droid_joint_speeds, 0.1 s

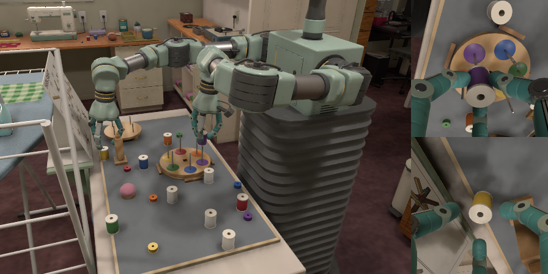R joints 91 9 -97 39 -115 93 56, 702 -128 80, 15 2 -99, -58 81 -7, 50, tips 0 -33 147, 29 17 147, -29 17 147. L joints 100 20 -94 120 -120 102 123, 403 29 135, 11 -2 -99, 58 81 5, 25, tips 0 20 146, 17 -10 146, -19 -10 146. Torso joints 368. Base. Camera 723 910 638, -31 -82 -48, -94 34 2

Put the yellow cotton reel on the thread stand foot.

[0.00, 0.01, 0.00, 0.03, 0.00, 0.00, 0.01, 0.64, 0.000, 0.000, 0.000, 0.000, 0.000, 0.000, 0.000, 0.000, 0.000, -0.04, -0.01, -0.04, -0.02, -0.05, -0.03, 0.01, 0.93, 0.000, 0.000, 0.000, 0.000, 0.000, 0.000, 0.000, 0.000, 0.000, 0.000, 0.000, 0.000, 0.00]
